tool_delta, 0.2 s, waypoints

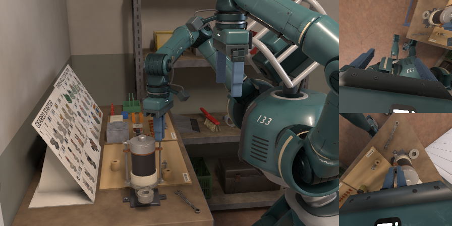R -33 417 1049, 1 100 0, -37 0 -93, 9. L 126 208 825, 0 100 0, -14 0 99, 110. Base. Camera 625, 0 32 95, 100 1 0

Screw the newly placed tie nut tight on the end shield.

R502499500500500555498 L500500500500500500500 B499500500
